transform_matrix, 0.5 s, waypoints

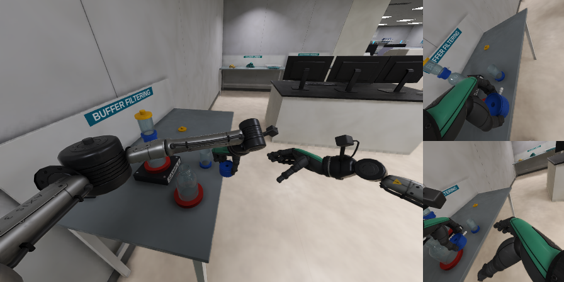R 530 -171 186, -1 83 -56, 100 1 -1, 96, tips 15 -12 123, 21 106 124, 4 106 125, -13 107 122, -28 104 102. L 541 -7 164, 1 1 -100, -82 -57 -1, 47, tips 15 -14 124, 24 -75 125, 7 -77 125, -10 -43 56, -22 -42 50. Base. Camera 149 9 533, 83 9 -55, 10 -99 -1
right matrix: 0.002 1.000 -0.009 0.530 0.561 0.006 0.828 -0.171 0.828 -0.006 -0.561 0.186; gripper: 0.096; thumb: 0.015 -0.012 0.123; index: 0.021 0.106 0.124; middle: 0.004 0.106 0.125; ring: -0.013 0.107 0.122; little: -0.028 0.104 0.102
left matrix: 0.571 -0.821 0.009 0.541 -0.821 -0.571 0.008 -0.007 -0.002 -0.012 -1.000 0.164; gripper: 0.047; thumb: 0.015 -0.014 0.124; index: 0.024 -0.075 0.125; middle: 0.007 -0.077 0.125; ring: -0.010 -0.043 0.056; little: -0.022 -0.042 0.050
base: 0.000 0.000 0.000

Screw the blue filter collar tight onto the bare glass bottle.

right matrix: -0.065 0.987 -0.149 0.539 0.408 0.163 0.898 -0.027 0.911 -0.003 -0.413 0.139
left matrix: 0.695 -0.719 0.000 0.521 -0.719 -0.695 0.017 0.118 -0.012 -0.011 -1.000 0.240; gripper: 0.032; thumb: 0.017 -0.043 0.118; index: 0.022 -0.060 0.122; middle: 0.006 -0.061 0.121
